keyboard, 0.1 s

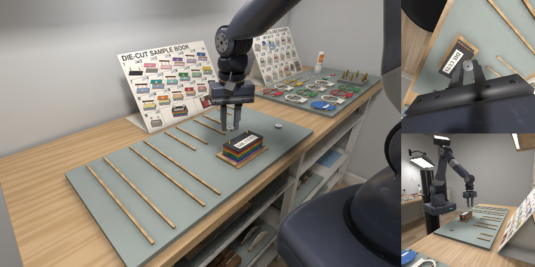R 75 308 582, 0 100 1, -99 0 -12, 24. Base. Camera 428, -1 50 87, 100 2 0

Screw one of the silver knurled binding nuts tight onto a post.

> x7
